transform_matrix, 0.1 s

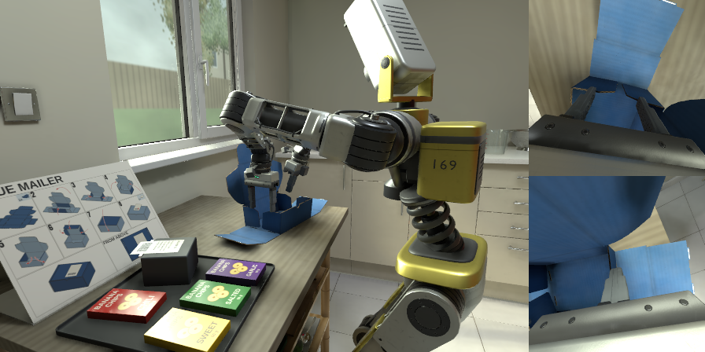R 511 -188 100, 33 7 -94, 6 -100 -5, 0. L 472 32 90, 0 -1 -100, 100 4 0, 72. Base. Camera -179 834 403, 61 -77 -20, -79 -62 -3
right matrix: 0.941 0.062 0.333 0.511 0.041 -0.997 0.069 -0.188 0.336 -0.052 -0.940 0.100; gripper: 0.000
left matrix: -0.039 0.999 0.001 0.472 0.999 0.039 -0.005 0.032 -0.005 0.001 -1.000 0.090; gripper: 0.072
base: 0.000 0.000 0.000

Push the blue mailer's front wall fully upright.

right matrix: 0.966 0.075 0.247 0.495 0.028 -0.982 0.188 -0.228 0.256 -0.175 -0.951 0.113
left matrix: -0.038 0.999 0.007 0.468 0.999 0.038 0.000 0.032 -0.001 0.007 -1.000 0.077; gripper: 0.073
